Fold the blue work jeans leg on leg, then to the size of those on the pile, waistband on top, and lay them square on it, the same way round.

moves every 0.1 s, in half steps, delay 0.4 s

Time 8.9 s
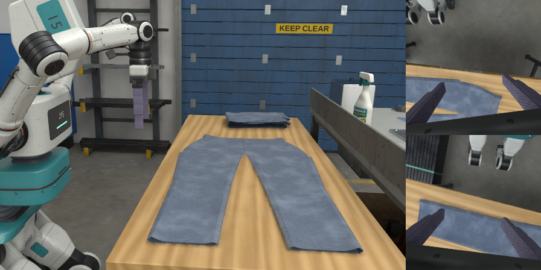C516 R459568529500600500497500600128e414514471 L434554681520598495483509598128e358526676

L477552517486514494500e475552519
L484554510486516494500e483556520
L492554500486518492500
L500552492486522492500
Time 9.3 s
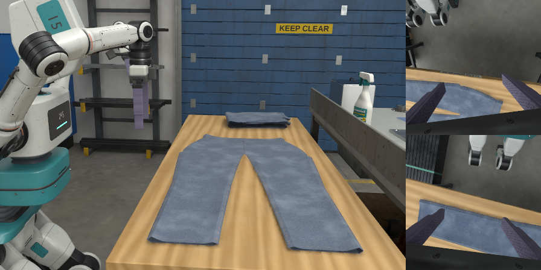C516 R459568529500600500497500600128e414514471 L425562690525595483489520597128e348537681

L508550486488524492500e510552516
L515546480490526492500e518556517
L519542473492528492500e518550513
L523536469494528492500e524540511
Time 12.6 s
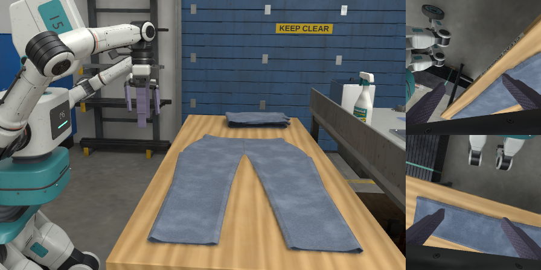C516 R461568534500600500493500600128e416514473 L438588664514586451581518556128e366567691

R500500502 B504500571
B505501575
L497500501 B505501577
B505500579
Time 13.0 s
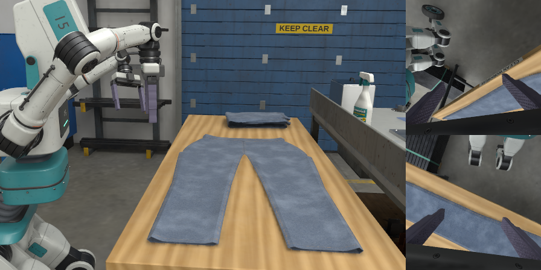C516 R463568552500600500476500597128e429514484 L420588677521586454571518568128e346567691

B504500578
B504500576
B504501573
B504501569
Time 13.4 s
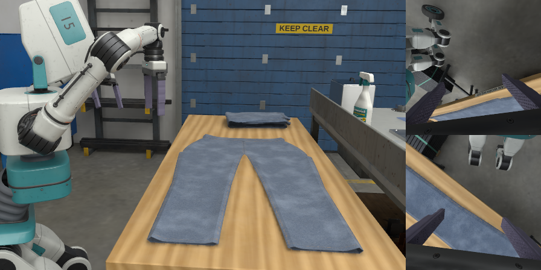C516 R463568579500600500455500589128e444514504 L392588690531586460554518582128e317567687

B504500562
L501500499 B503500554
R501500499 B503500546
B502500537
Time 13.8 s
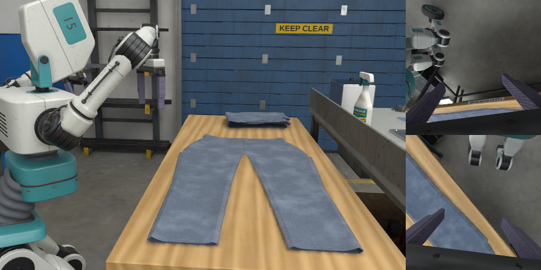C516 R455568603500600500436500577128e455514527 L361588696540586469533518593128e288567675

R501500499 B502500527
L503500500 B501500516
R502500499 B502500506
L503500500 B510500501
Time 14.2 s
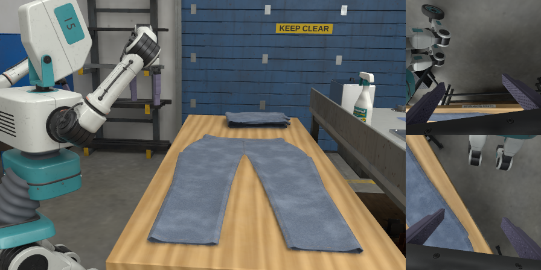C516 R447568619500600500424500565128e459514545 L340588696544586475518518597128e270567663

B525500500
B541500500
B550500500
B552500500
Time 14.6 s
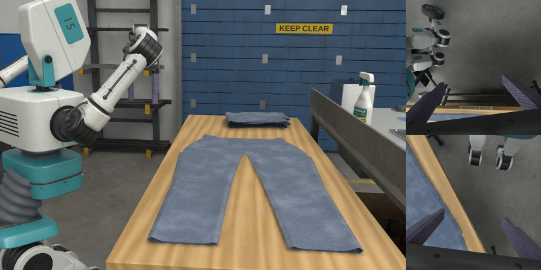C516 R445568623500600500422500562128e460514551 L335588695545586477514518597128e265567659

B548500500
B537500500
B521500500
B506500499
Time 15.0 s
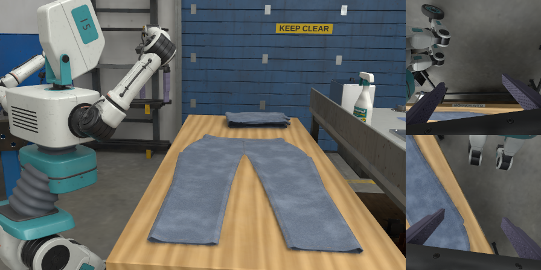C516 R457568638500600500422500562128e470514563 L346588710545586477514518597128e274567671

B500500493
B501500483
B505500472
R504500499 L503500500 B507500463
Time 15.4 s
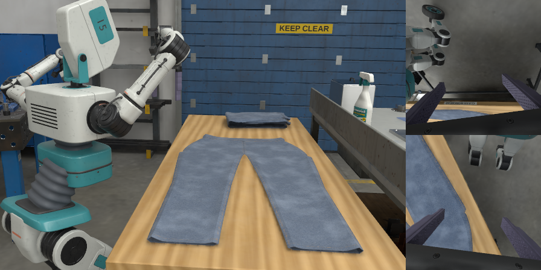C516 R466569649500600500422500562128e480514576 L355588721545586477514519597128e285567684

L503500500 B508500455
B510499447
B511499440
L503500500 B512499434
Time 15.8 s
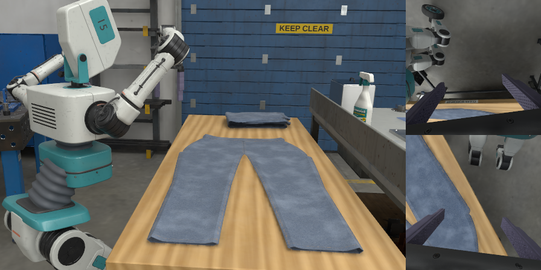C516 R470568644500600500426500567128e480514572 L364588722544586474520518596128e290567689

B513499428
B514499424
R501502498 B514499422
B514499420
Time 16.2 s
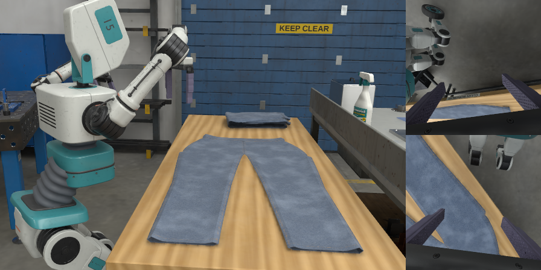C516 R483568630500600500438500578128e481514558 L391588726538586467536519591128e311567704

B514499420
B514499420
B513499422
B513499425
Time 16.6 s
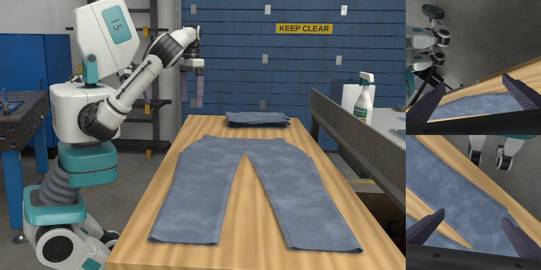C516 R495568609500600500458500591128e477514539 L429588723530586459556519580128e345566720

B512499430
B512500436
B510500442
L500500500500500500500 B509500449
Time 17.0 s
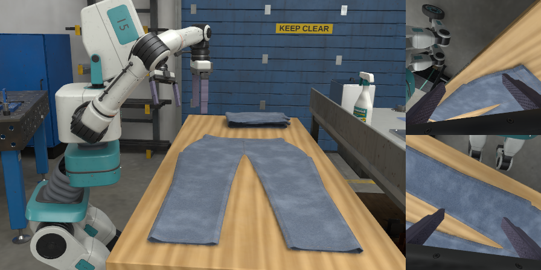C516 R503568584500600500481500598128e468514521 L466588711519586453574519565128e384566728

B508499456
R500500502 L498500502 B506499465
B504500475
B503500485
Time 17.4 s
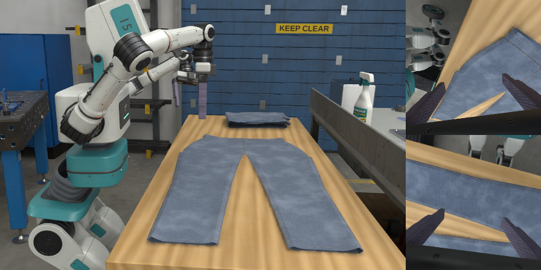C516 R505568564500600500500500600128e458514508 L492588695510586450585519549128e417566728

R500498502 L498500502 B502500494
B508500499
B518500500
B523500500
